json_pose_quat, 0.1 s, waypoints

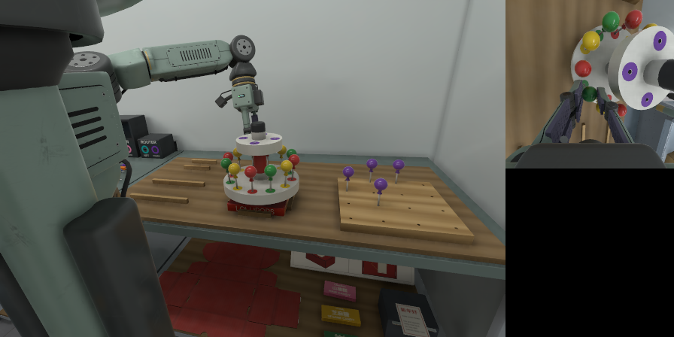R 661 -157 143, -32 -11 -94, -94 10 32, 24. Base. Camera 6 -255 335, 92 14 -38, 12 -99 -6
{"arm": {"position": [0.661, -0.157, 0.143], "rotation": [0.160, 0.669, -0.723, -0.070], "gripper": 0.024}, "base": [0.000, 0.000, 0.000]}

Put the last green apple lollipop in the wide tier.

{"arm": {"position": [0.659, -0.157, 0.139], "rotation": [0.159, 0.669, -0.723, -0.068], "gripper": 0.021}}
